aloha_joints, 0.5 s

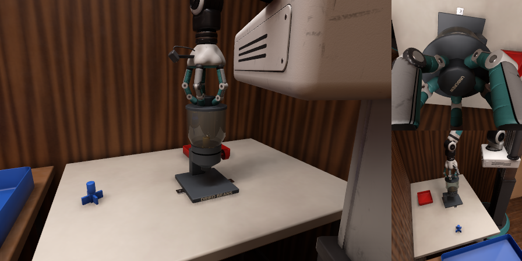R joints -36 22 123 0 35 60, 407 256 274, 0 0 -100, 91 -41 0, 45, tips 0 -31 145, 30 -9 146, 18 25 146, -18 24 146, -29 -10 146. Torso joints 795. Base. Camera -259 276 360, 97 2 -26, 1 -100 -1
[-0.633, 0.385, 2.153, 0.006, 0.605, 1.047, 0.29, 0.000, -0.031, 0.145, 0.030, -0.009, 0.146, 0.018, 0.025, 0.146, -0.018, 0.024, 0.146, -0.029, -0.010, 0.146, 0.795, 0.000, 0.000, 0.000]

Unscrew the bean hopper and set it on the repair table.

[-0.636, 0.371, 2.154, -0.003, 0.616, 0.205, 0.19, 0.000, -0.006, 0.131, -0.006, 0.002, 0.123, -0.004, -0.006, 0.122, 0.004, -0.006, 0.122, 0.007, 0.002, 0.122, 0.795, 0.000, 0.000, 0.000]
